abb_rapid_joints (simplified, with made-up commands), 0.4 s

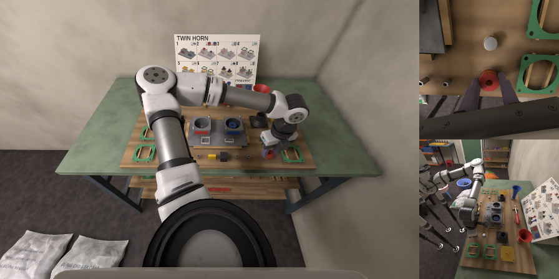R joints -26 102 96 122 82 78 71, 580 -232 905, 0 0 -100, 26 -97 0, 34. Torso joints 640. Base. Head 0 52. Camera 245 0 1423, 61 0 -79, 0 -100 0
MoveAbsJ [-26.3,102.5,95.6,122.0,82.3,78.4,70.6], v10, fine, tool0;
g_MoveTo 34.1;
Set_torso [639.6];
Set_base [0.0,0.0,0.0];
Set_head [0.1,52.4];

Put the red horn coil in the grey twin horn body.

MoveAbsJ [-34.8,104.8,90.3,121.9,77.5,81.7,78.7], v200, fine, tool0;
g_MoveTo 30.1;
